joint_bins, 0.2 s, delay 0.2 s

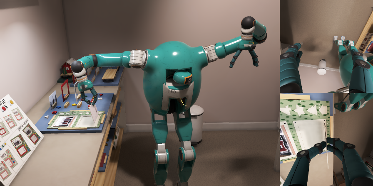R joints -45 63 65 114 -76 96 92, 170 -542 134, 6 27 -96, 15 95 28, 0, tips 0 -7 145, 12 7 146, -12 7 146. L joints -54 107 108 123 -55 109 -41, 268 348 335, 0 0 -100, 0 -100 0, 126, tips 0 75 145, 12 -74 147, -12 -74 147. Torso joints 445. Base. Camera 1666 -434 745, -93 11 -35, 13 99 -3

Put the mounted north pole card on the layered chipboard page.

129 128 124 128 126 125 127 0 128 128 128 128 128 128 128 128 128 128 128 128 128 128 128 128 255 128 128 128 128 128 128 128 128 128 128 128 128 128
